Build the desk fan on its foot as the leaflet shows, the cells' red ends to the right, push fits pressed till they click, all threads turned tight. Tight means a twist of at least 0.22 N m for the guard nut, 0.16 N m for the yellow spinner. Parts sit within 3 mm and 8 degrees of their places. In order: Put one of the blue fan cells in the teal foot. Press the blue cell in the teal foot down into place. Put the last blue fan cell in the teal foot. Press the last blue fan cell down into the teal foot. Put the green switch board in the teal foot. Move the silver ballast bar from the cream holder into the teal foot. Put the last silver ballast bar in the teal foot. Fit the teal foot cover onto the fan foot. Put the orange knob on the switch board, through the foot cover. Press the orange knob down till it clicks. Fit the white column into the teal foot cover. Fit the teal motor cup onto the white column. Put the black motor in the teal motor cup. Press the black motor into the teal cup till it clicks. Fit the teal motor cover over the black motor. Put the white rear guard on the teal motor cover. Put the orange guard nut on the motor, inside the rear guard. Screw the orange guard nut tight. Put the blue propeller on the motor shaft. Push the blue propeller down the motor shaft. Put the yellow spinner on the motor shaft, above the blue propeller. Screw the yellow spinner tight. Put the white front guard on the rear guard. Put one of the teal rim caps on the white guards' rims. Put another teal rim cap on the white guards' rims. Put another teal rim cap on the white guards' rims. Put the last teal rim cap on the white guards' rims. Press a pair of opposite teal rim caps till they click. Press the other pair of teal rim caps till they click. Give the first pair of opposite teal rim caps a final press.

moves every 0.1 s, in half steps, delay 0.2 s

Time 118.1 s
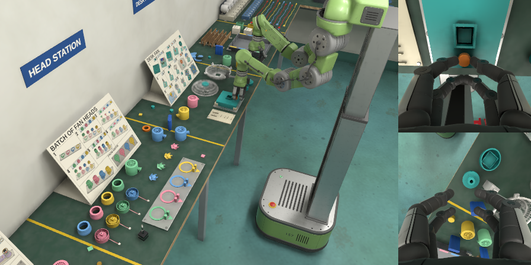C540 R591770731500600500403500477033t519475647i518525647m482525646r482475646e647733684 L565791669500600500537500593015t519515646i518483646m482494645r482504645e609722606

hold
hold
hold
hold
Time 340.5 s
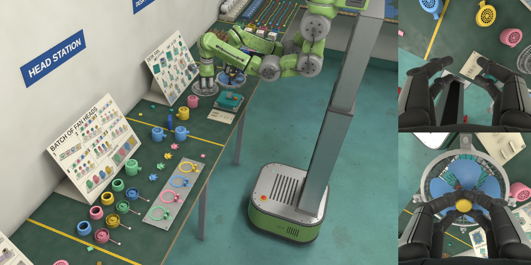C540 R552759674499599511409504458000t519490644i518504643m482507645r482493645e626719675 L516750625500600500487500599039t518528646i518473647m482472646r482528647e587704599

Ri500502500m500502500r500498500
R502500500498498500500m500498500r500501500
R504498501496488499500i500497500r500502500
R506496501492480498500i500498500
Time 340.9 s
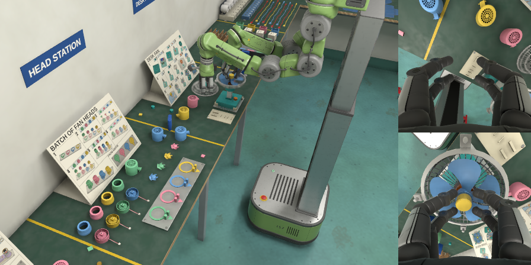C540 R552758674499599511409504458024t519481647i518522647m482521647r482479647e626719675 L516750625500600500487500599039t518528646i518473647m482472646r482528647e586704599

R505496503490474498500
R504496503490470498500
R504496503490472498500
R504496501492478498500
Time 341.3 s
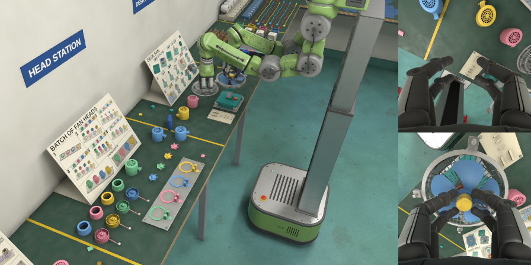C540 R552758674499600506416503446022t519481647i518519647m482519646r482480647e626719676 L516750625500600500487500599039t518528646i518473647m482472646r482528647e587704599

hold
hold
Rt500501500i500499500m500499500r500501500
Rt500505500i500495500m500495500r500505500
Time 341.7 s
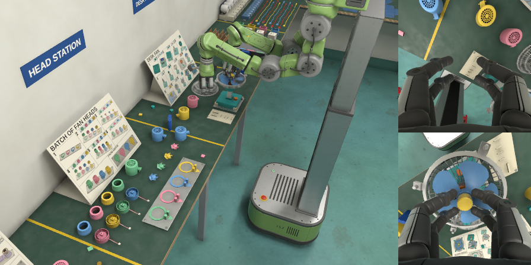C540 R552758674500600501426500433022t519481647i518519647m482519646r482481647e626718677 L516750625500600500487500599039t518528646i518473647m482472646r482528647e586704599

Ri500495500
Rt500505500i500495500m500495500r500505500
Rt500505500i500495500m500495500r500505500
Rt500505500i500495500m500495500r500505500
Rt500505500i500495500m500495500r500505500
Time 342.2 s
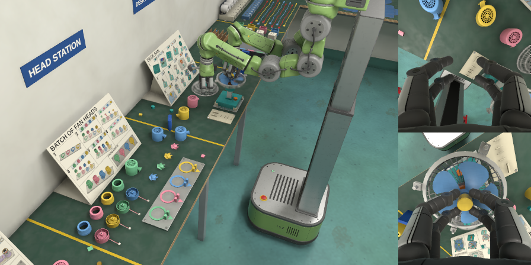C540 R552758674500600501425500433012t519486647i518515647m482515646r482485647e626718677 L516750625500600500487500599039t518528646i518473647m482472646r482528647e587704599

Rt500505500i500495500m500499500r500506500
Rt500505500i500494500r500501500
Rt500502499i500496498m500495498r500505498
Rt500516490i500475485m500473485r500527484
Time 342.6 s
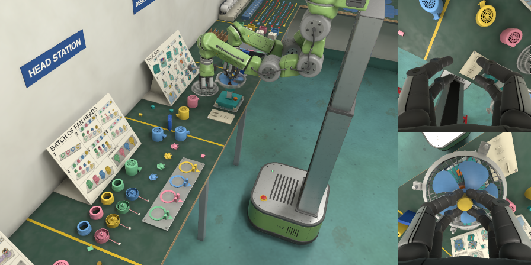C540 R552758674500600501425500433001t519492647i518509647m482511647r482489647e626718677 L516750625500600500487500599039t518528646i518473647m482472646r482528647e586704599

Rt500526482i500462472m500460473r500540472
Rt500528482i500461471m500461472r500539472
R502496500t499525484i500463474m500464475r500535475
R502496500500508500500t499525484i500464473
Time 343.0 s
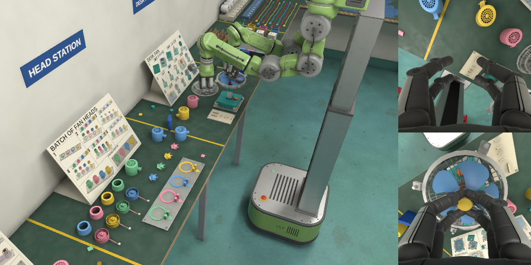C540 R552758674500600501425500433000t519495645i518506646m482507645r482495645e626718677 L516750625500600500487500599039t518528646i518473647m482472646r482528647e587704599

R502496500500518500500
R502496500500526500500
R502496500500530500500r500534475
R502496500500528502500t499527481i500461469m500461471r500537471
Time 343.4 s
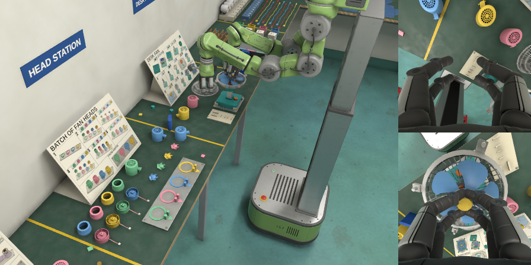C540 R552758674500600501421501438000t519496645i518505645m482506645r482496644e626719677 L516750625500600500487500599039t518528646i518473647m482472646r482528647e587704599

R502496500500524502500t499531478i500457464m500457465r500540466
R502496500500516500500t499534474i500455458m500454459r500543460
Rt499534473i500454457m500453458r500543459
hold
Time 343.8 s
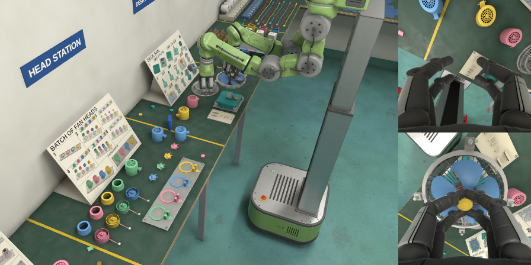C540 R552758674500600500410500456000t519496645i518505645m482506645r482497644e626719677 L516750625500600500487500599039t518528646i518473647m482472646r482528647e587704599

Rr500543460
hold
Rt499528479i500460467m500459467r500537469
Rt499509493i500483488m500481488r500515489
Rt499489500i500509500m500507500r500488501
Rt500484502i500517502m500514502r500482503
Rr500482503
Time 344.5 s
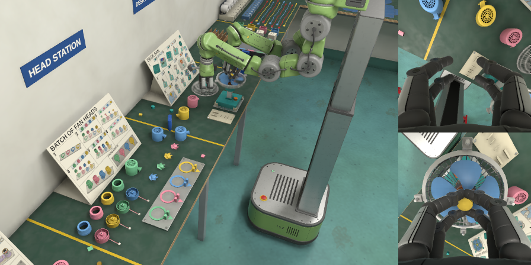C540 R552758675500600500410500457000t519495645i518504645m482507645r482498644e625719677 L516750625500600500487500599039t518528646i518473647m482472646r482528647e587704599

Ri500516503r500484503
Ri500506501r500493501
Ri500501500r500499500
hold
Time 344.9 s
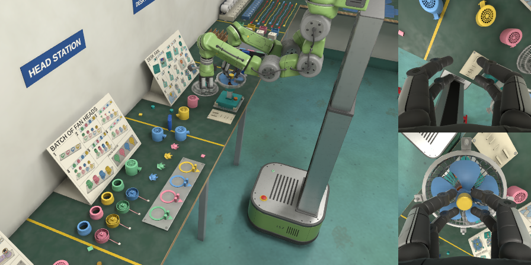C540 R552758674500600500409500458022t519480646i518518646m482518646r482482646e625719677 L516750625500600500487500599039t518528646i518473647m482472646r482528647e587704599

hold
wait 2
R504500499
hold
hold
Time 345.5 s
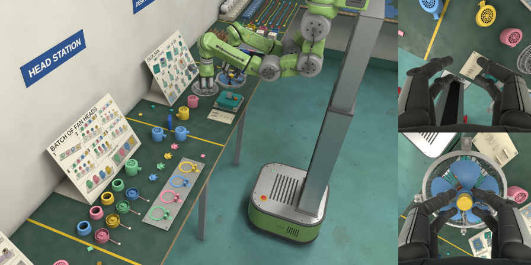C540 R552758674500600500409500458026t519479647i518521647m482521647r482479646e625719677 L516750625500600500487500599039t518528646i518473647m482472646r482528647e587704599

Rt500499500i500501500m500502500r500499500
Rt500496500i500504500m500505500r500496500
hold
hold
hold
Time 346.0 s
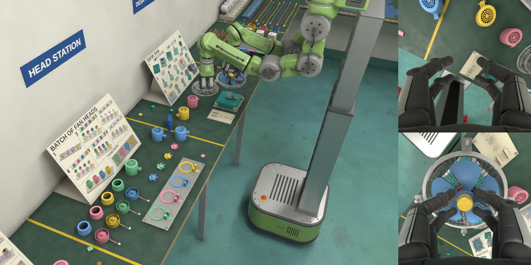C540 R552758674500600500409500458031t519476647i518523647m482523647r482477646e626719677 L516750625500600500487500599039t518528646i518473647m482472646r482528647e586704599

R501498504
R498498510
R495498515
R494498517
R497498514
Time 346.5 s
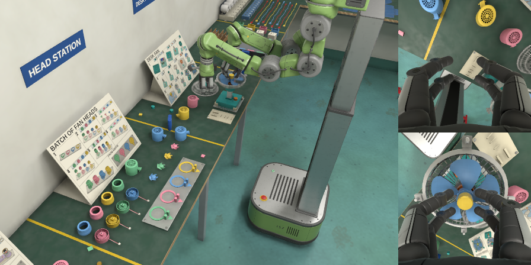C540 R552758675500600500409500458034t519475647i518525647m482525647r482475647e625719677 L516750625500600500487500599039t518528646i518473647m482472646r482528647e587704599

R498498510
R501498506
hold
hold
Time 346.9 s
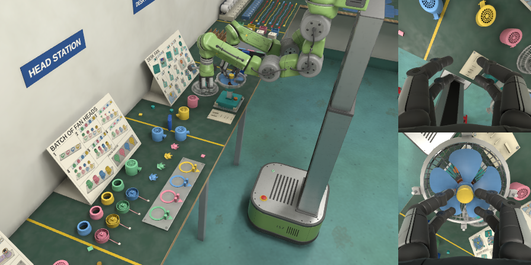C540 R550758678500600500409500458034t519475647i518525647m482525647r482475647e624719678 L516750625500600500487500599039t518528646i518473647m482472646r482528647e587704599

Rt500504500i500496500m500496500r500504500
Rt500505500i500495500m500494500r500505500
Rt500505500i500495500
Rt500505500i500495500m500494500r500505500
Rt500505500i500499500m500494500r500505500
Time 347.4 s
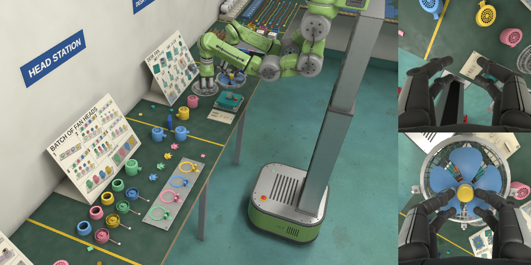C540 R550758679500600500409500458029t519478647i518523647m482523647r482477647e624719678 L516750625500600500487500599039t518528646i518473647m482472646r482528647e587704599

Rt500501500m500494500r500505500
Ri500500499m500494499r500505500
Rm500494499r500505500
Rm500495500r500505500
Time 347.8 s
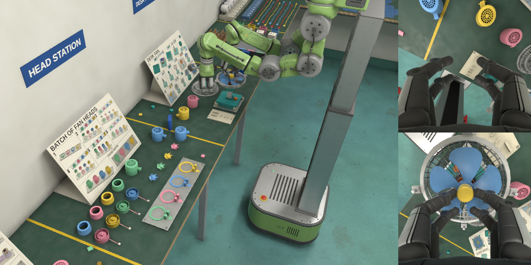C540 R550758679500600500409500458024t519481647i518522647m482516647r482483647e624719678 L516750625500600500487500599039t518528646i518473647m482472646r482528647e587704599

Rm500496500r500505500
Rm500496500r500505500
Rm500495500r500505500
Rm500495500r500505500
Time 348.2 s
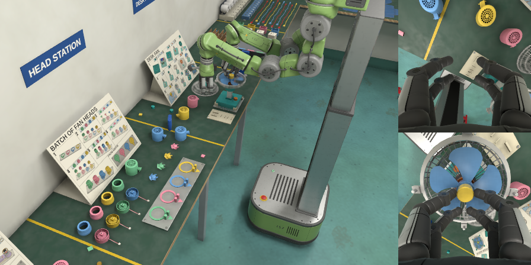C540 R550758679500600500409500458025t519481647i518522647m482510647r482488647e624719678 L516750625500600500487500599039t518528646i518473647m482472646r482528647e587704599

Rt500504499i500496499m500497499r500503499
Rt500520492i500473489m500476486r500524486
Rt500533481i500455473m500460467r500541467
R502498500500502500500t500539474i500448461m500454455r500547455
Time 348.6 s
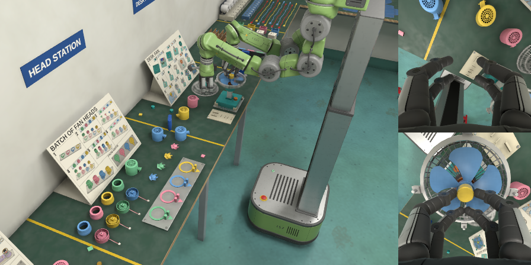C540 R550758679500600500409500458024t519482647i518522646m482506647r482493647e624719678 L516750625500600500487500599039t518528646i518473647m482472646r482528647e587704599

R502496500500510502500t500537475i500449462m500455457r500546457
R504496501500516502500t500537476i500448462m500455458
R504496501500520500500
R504496501500522500500i500448461
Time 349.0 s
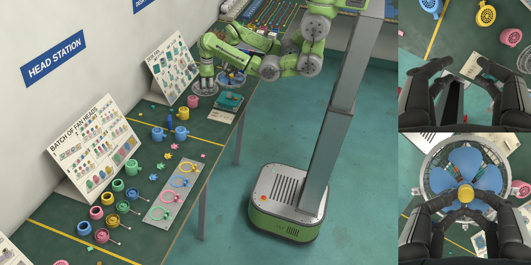C540 R551758679500600500407500462019t518485645i518520646m482504644r482495645e624719678 L516750625500600500487500599039t518528646i518473647m482472646r482528647e587704599

R504496501500520500500
R504496501500514500500
hold
R502496500500506500500
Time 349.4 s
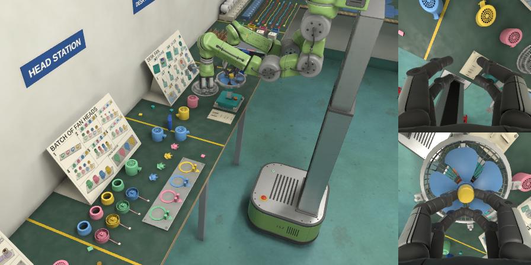C540 R551758679500600501403500474019t517485646i518520646m482504644r482495645e625719678 L516750625500600500486500599039t518528646i518473647m482472646r482528647e587704599

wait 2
Rt501526486i499462479m500467476r500534476
Rt500506498i500490497m500491496r500510496
Rt500499500i500500501m500501500r500499500
Rt501499500i500501500
Rt501499499i500501499m500501499r500499499
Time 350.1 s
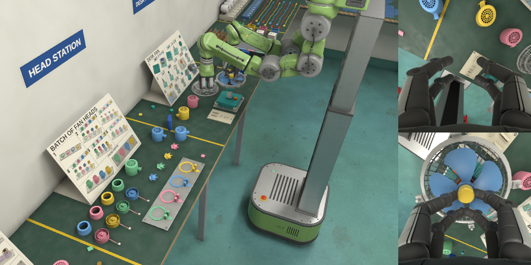C540 R551758679501600501403501476021t516484646i518521646m482504645r482494645e625719678 L516750625500600500487500599039t518528646i518473647m482472646r482528647e586704599

Rt500499499i500502499m500501499r500499499
Rt500494499i500506499m500509500r500491500
Rt501491500i500509500m500517501r500484501
Ri500506501m500516502
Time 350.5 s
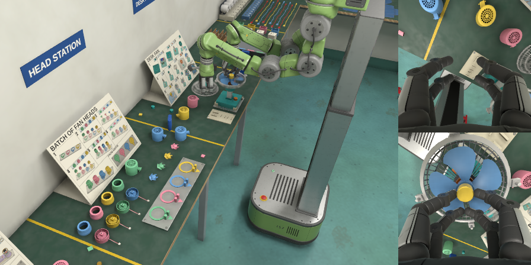C540 R551758679500600501403500477026t517481646i518523646m482507645r482492645e624719678 L516750625500600500487500599039t518528646i518473647m482472646r482528647e586704599

Rt501498501i500501501r500490501
Rt501502501i500497501m500505501
Ri500495500
hold
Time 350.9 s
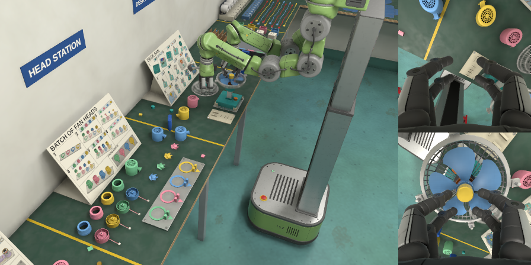C540 R551758679500600501403500477042t518472646i518530647m482522646r482477646e624719678 L516750625500600500487500599039t518528646i518473647m482472646r482528647e587704599

Rm500501500
hold
R502494500
R502476500
R502460500
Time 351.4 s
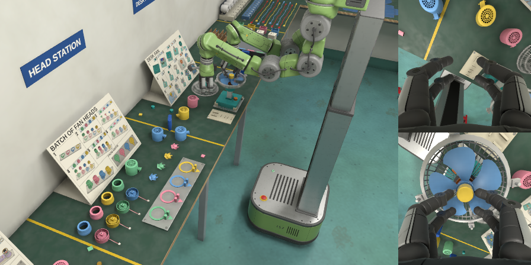C540 R551758679500600501403501477034t519475647i518526647m482525647r482476646e624719678 L516750625500600500487500599039t518528646i518473647m482472646r482528647e587704599

R504458501
R504464501
R502480498
hold
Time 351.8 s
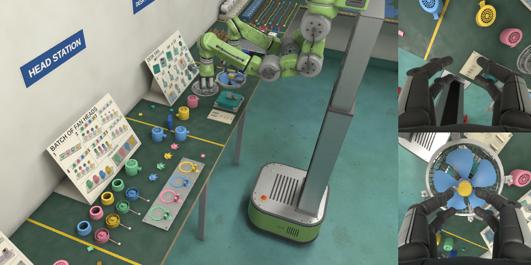C540 R551751679500600501403500477034t519475647i518525647m482525647r482476646e623716678 L516750625500600500487500599039t518528646i518473647m482472646r482528647e587704599

R502498500
hold
hold
Rt500499500i500501500m500501500r500498500
Rt500490503i500509503m500510503r500490503
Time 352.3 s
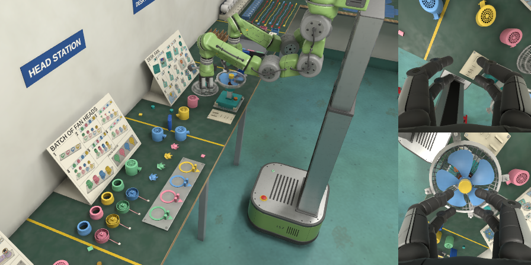C540 R551749679500600501403501477034t519475647i518525647m482525647r482476646e623714678 L516750625500600500487500599039t518528646i518473647m482472646r482528647e586704599

Rt500475504i500526504m500526504r500473504
Rt500461501i500540501m500540501r500460501
Rt500464498i500539497m500539497r500461497
hold
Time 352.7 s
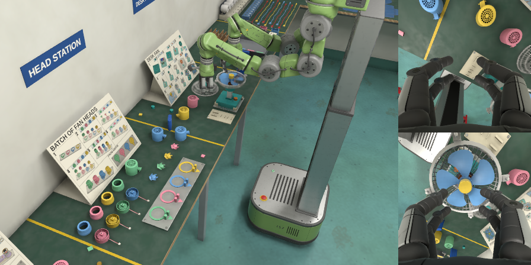C540 R551749679500600501403501477055t519464650i518535650m482535650r482465649e623714678 L516750625500600500487500599039t518528646i518473647m482472646r482528647e587704599

Rt500489497
hold
Rt500497499
hold
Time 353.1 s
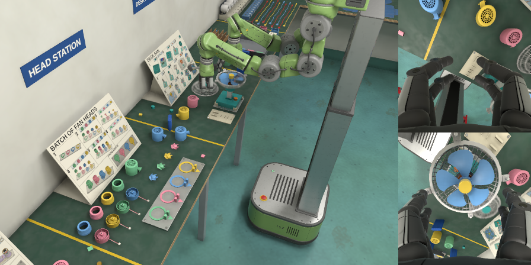C540 R551749679500600501403501477126t519428647i518573647m482573647r482427647e623714678 L516750625500600500487500599039t518528646i518473647m482472646r482528647e587704599

R502496500t500508500i500497500m500497500r500504500
R502490500t500513500i500491500m500491500r500510500
R504484501t500512500i500489500m500489500r500512500
R504482499t500508500i500489500m500489500r500511500
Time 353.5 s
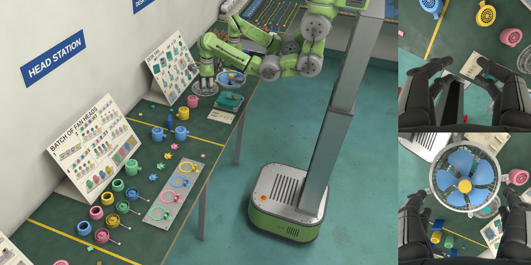C540 R551748679500600501403500477125t519431647i518572647m482571647r482429647e623713678 L516750625500600500487500599039t518528646i518473647m482472646r482528647e587704599

R502484498t500506500i500490500m500490500r500511500
R502490500i500490500m500490500r500511500
Rt500504500i500490500m500490500r500511500
Rt500506500i500490500m500490500r500511499
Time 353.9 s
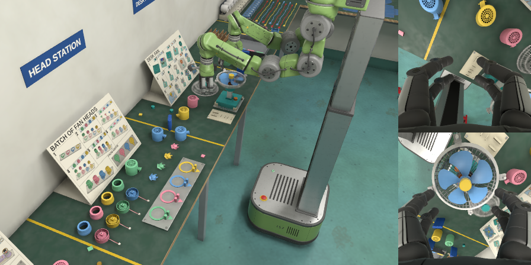C540 R551745679500600501403501477099t519443647i518558647m482558647r482444647e623710678 L516750625500600500487500599039t518528646i518473647m482472646r482528647e587704599

Rt500507500i500490498m500490498r500512494
Rt500508499i500489493m500489493r500512489
Rt500508499i500488488m500488488r500513485 B502499500
Rt500508496i500488486m500488486r500509489 B511497499
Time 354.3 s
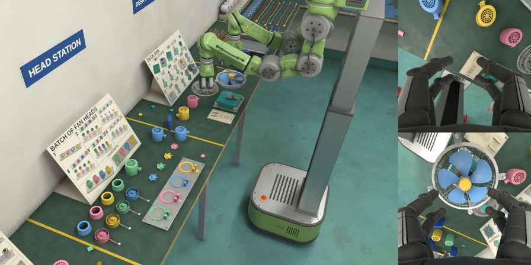C540 R551745679500600501403501477079t519450647i518545646m482545646r482459644e623710678 L516750625500600500487500599039t518528646i518473647m482472646r482528647e586704599

Rt500509492i500496493m500496493r500503494 B523493498
Rt500509490i500497495m500497495r500501499 B533490498
Rt500511489i500501500m500501500r500501500 B540488498
Rt500512497i500490496m500490496r500511497 B543487497
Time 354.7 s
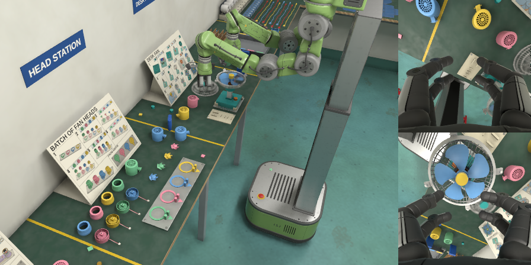C540 R548744682500600501403500478056t519461641i518533633m482533633r482469631e619710682 L512749629500600501487499599039t518528646i518473647m482472646r482528647e582704603

Rt500496504i500499499m500499499r500501500 B541487497
Rt500497501i500499499m500499499 B535489497
Rt500500494r500495501 B526492498
Rt500508494i500490496m500490496r500508496 B513496499
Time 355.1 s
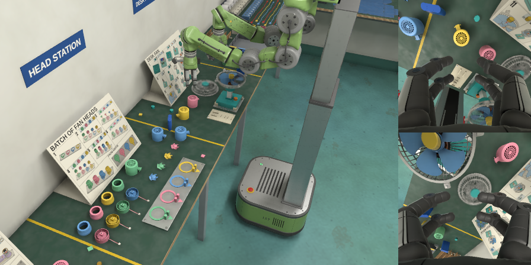C540 R531746698501600500402501478045t519467638i518528631m482528631r482474630e605710694 L494750644501600500488500599039t518528646i518473647m482472646r482528647e568704615

Rt500500498i500501500m500501500r500499500
Rt500501499i500496499m500496499r500503499
Rt500499499i500505502m500506502r500494502
Rr500496501
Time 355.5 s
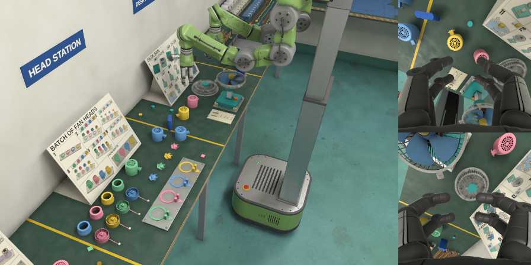C540 R528745701500600500402500479040t519470632i518526629m482526629r482475629e601710699 L492750647500600500488500599039t518528646i518473647m482472646r482528647e563704620

Rt500500499i500504501m500504501
hold
hold
hold
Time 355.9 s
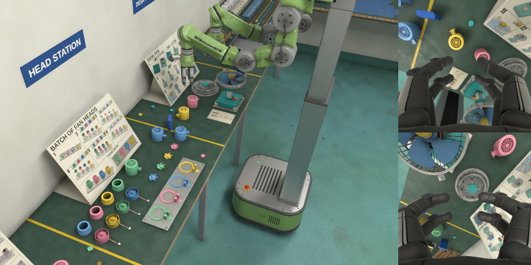C540 R528745700501600501402501479043t519470631i518529631m482530631r482470630e600710699 L492750647500600500488500599039t518528646i518473647m482472646r482528647e562704620

hold
hold
R497514505
R487534516500502500500e491514506
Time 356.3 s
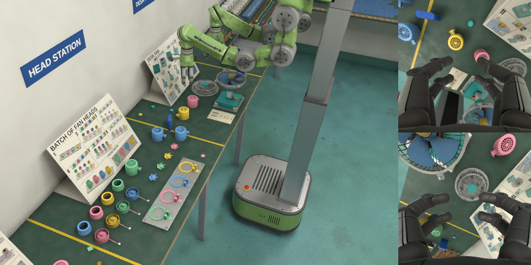C540 R528745700500600501402500479043t519470631i518530631m482530631r482470630e600710699 L492749647500600500488500599039t518528646i518473647m482472646r482528647e562704620

R476550530500504500500e490510510
R470562537500504500500
R472574535500504502500
R478582528500506502500
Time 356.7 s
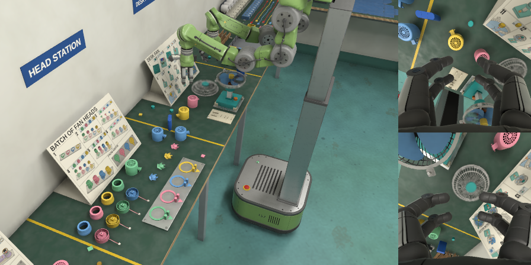C540 R524753705501600500402501480043t519470631i518530631m482530631r482470630e598712700 L491750647500600500488500599039t518528646i518473647m482472646r482528647e562704620

R488590518502506502500
R496592509502506502500
R501584504
R502574502500504502500
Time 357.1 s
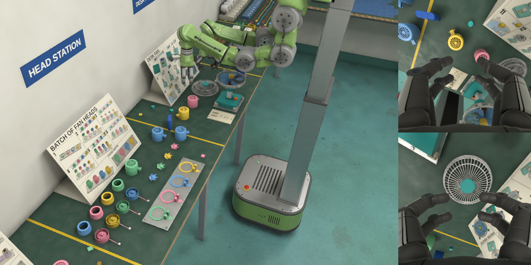C540 R520773710502600501401502484043t519470631i518530631m482530631r482470630e595717702 L492750647500600500488500599039t518528646i518473647m482472646r482528647e562704620

R502558500
R502540500
R504520501 L502498500
hold
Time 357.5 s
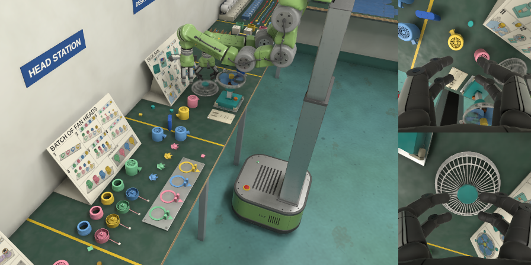C540 R519787711501600500401501487043t519470631i518530631m482530631r482470630e595719702 L492750647500600500488500599039t518528646i518473647m482472646r482528647e562704620

hold
hold
hold
hold
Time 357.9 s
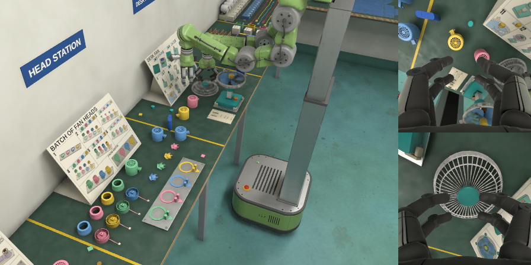C540 R520789711501600500401501487043t519470631i518530631m482530631r482470630e596719702 L492750647500600500488500599039t518528646i518473647m482472646r482528647e562704620

hold
R500498502
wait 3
R497518495500500502500
R493536493
